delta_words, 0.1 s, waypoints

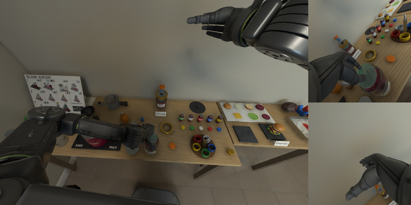R 118 77 357, -78 17 61, 63 11 77, 81, tips 13 -10 103, 18 89 104, 3 90 105, -11 90 102, -24 88 86. L -17 575 262, 7 100 -3, -39 0 -92, 7, tips 13 -26 104, 13 -54 105, 5 -38 52, -9 -36 47, -18 -35 43. Camera 748, 0 75 66, 100 0 0

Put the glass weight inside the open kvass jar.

R right 0 tipaway 0 L down 12 ccw 1 close 7t502484495i503515495r500500500l501501501
